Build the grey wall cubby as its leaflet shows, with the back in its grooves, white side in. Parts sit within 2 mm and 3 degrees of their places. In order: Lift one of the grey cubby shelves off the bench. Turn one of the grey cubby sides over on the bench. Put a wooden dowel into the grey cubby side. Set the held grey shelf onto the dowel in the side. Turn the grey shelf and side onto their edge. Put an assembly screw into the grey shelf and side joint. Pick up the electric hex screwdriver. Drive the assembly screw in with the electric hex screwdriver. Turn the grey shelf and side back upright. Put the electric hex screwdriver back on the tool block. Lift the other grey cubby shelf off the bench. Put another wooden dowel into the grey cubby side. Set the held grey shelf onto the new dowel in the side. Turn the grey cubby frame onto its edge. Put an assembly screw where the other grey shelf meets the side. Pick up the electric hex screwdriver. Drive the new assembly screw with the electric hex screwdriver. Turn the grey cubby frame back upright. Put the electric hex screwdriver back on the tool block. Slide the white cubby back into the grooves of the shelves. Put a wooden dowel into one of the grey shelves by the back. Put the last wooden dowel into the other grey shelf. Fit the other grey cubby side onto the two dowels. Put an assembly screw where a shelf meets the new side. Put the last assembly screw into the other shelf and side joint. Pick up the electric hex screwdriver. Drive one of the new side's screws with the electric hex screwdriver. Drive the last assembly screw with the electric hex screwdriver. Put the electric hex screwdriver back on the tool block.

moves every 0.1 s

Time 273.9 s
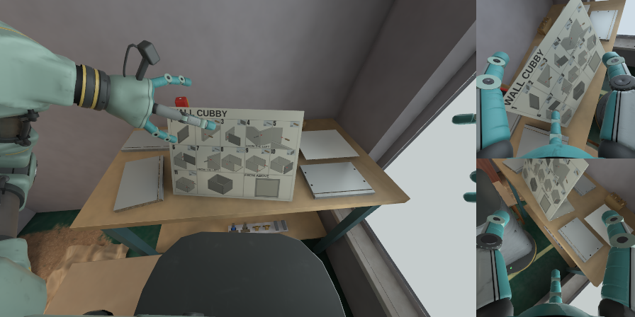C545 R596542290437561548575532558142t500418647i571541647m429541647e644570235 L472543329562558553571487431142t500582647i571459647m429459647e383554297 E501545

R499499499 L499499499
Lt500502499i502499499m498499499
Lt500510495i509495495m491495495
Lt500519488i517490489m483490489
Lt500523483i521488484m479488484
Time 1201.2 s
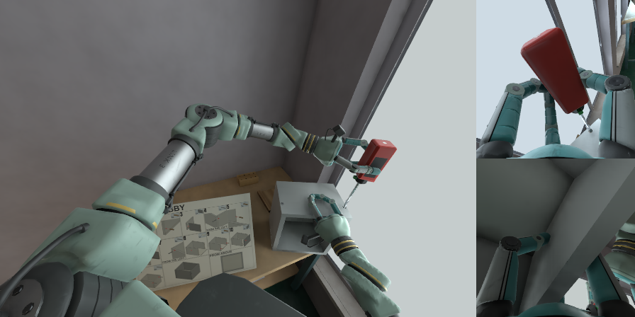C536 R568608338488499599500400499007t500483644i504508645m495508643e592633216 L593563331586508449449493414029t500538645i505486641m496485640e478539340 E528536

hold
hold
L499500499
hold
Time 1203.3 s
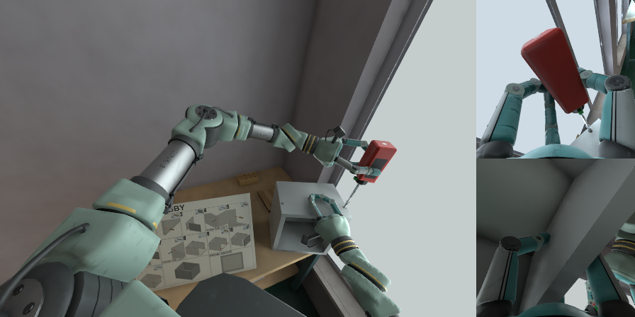C536 R568608338488499599500400499007t500483644i504508645m495508643e592633216 L593564331586508449450493414029t500538645i505486641m496485640e478540340 E528536

hold
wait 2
L499503499
hold
hold
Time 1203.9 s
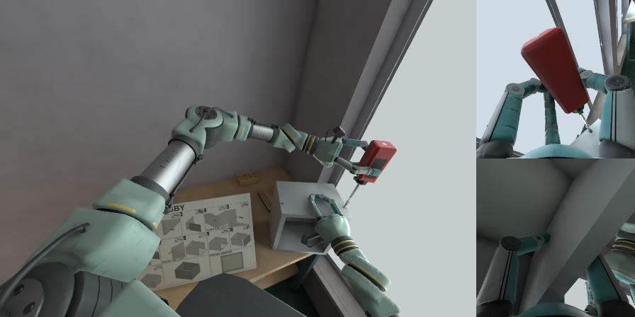C536 R568608338488499599500400499007t500483644i504508645m495508643e592633216 L593564331586507449450493414029t500538645i505486641m496485640e478540341 E528536

hold
L499504499
hold
hold
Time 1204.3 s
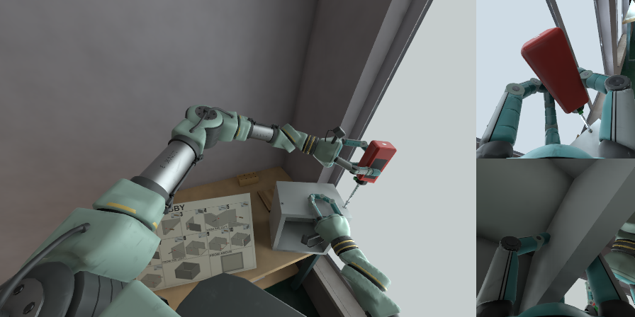C536 R568608338488499599500400499007t500483644i504508645m495508643e592633216 L593564331586507449450493414029t500538645i505486641m496485640e478540341 E528536

L499504499
hold
L499504499
L499505499
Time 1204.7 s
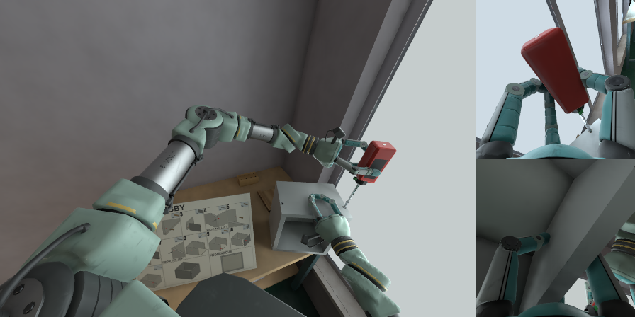C536 R568608338488499599500400499007t500483644i504508645m495508643e592633216 L593564331586507449450493414029t500538645i505486641m496485640e478540341 E528536

hold
hold
hold
L499505499
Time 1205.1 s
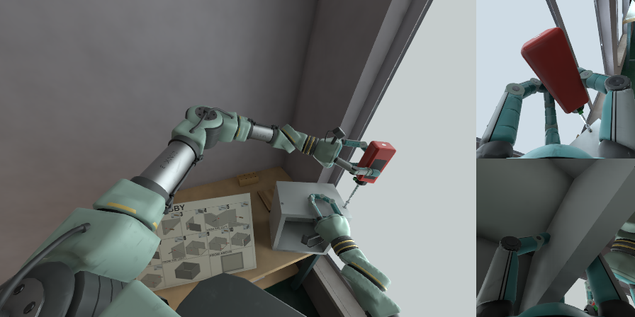C536 R568608338488499599500400499007t500483644i504508645m495508643e592633216 L593564331586507450450493414029t500538645i505486641m496485640e478541341 E528536

hold
L499505499
hold
L499505499
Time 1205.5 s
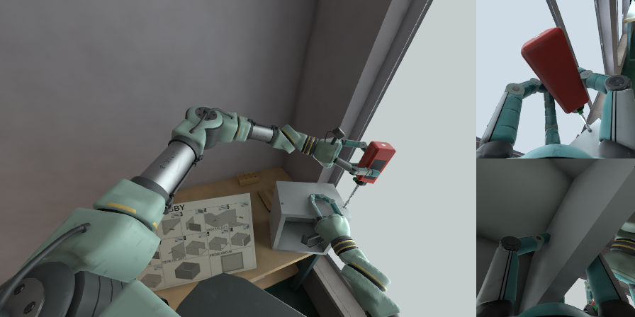C536 R568608338488499599500400499007t500483644i504508645m495508643e592633216 L593565331586507450450493414029t500538645i505486641m496485640e478541341 E528536

L499505499
L499505499
L499505499
L499505499
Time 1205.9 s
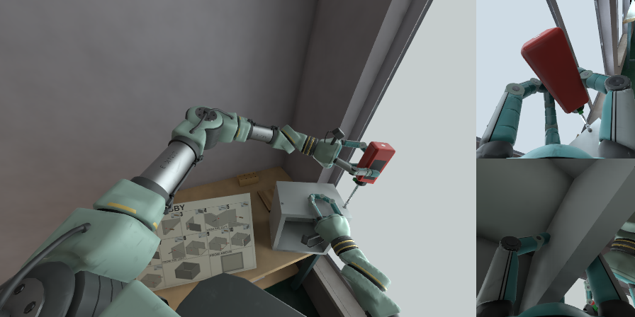C536 R568608338488499599500400499007t500483644i504508645m495508643e592633216 L593565331586507450450493414029t500538645i505486641m496485640e478541341 E528536

L499505499
hold
L499505499
hold
